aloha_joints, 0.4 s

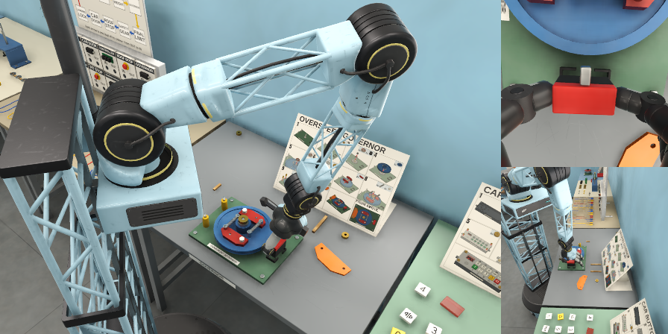R joints 7 69 10 128 -10 -6 -32, 411 87 74, -16 19 -97, 77 64 0, 53, tips 0 -40 166, 30 95 177, 0 37 165, -30 94 176. Torso joints 811. Base. Camera 132 -741 1151, 17 73 -66, 97 -22 0
[0.114, 1.204, 0.181, 2.226, -0.169, -0.113, -0.556, 0.35, 0.000, -0.040, 0.166, 0.030, 0.095, 0.177, 0.000, 0.037, 0.165, -0.030, 0.094, 0.176, 0.811, 0.000, 0.000, 0.000]

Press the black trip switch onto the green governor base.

[0.137, 1.215, 0.194, 2.225, -0.182, -0.121, -0.564, 0.25, 0.000, -0.019, 0.159, 0.030, 0.094, 0.177, 0.000, 0.009, 0.153, -0.030, 0.094, 0.176, 0.811, 0.000, 0.000, 0.000]
